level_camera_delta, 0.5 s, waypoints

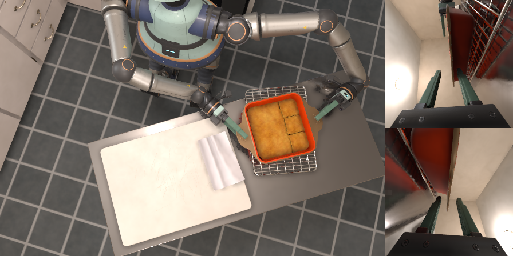R 188 1181 186, 72 0 -70, 0 -100 0, 38. L 456 1174 251, -78 -2 -63, -1 100 -1, 40. Camera 1251, 0 98 18, 100 0 0

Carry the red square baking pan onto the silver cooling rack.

R499500500500500500510 L501501500500500500508
